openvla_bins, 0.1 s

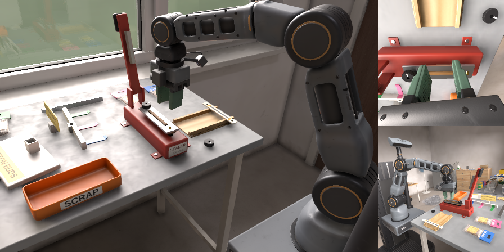R -52 -69 849, -5 85 52, 72 39 -58, 37. Camera 504, 5 -85 -53

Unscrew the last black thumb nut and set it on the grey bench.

119 126 132 127 156 145 101
